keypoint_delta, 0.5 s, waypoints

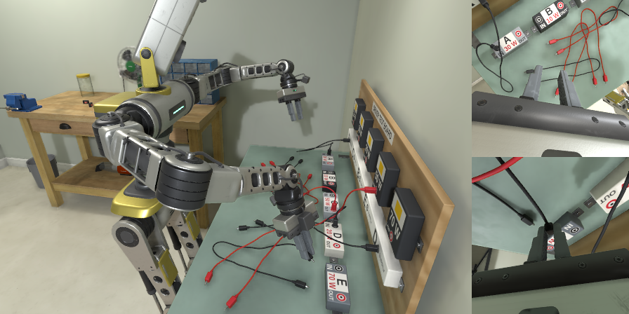R 168 552 559, 31 92 -25, 76 -8 64, 12. L 242 392 1151, 22 90 -38, -86 0 -51, 27. Base. Camera 1474, -1 44 90, 100 3 0

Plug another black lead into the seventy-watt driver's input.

R526454476471516559460516531 L500500500 B500500500
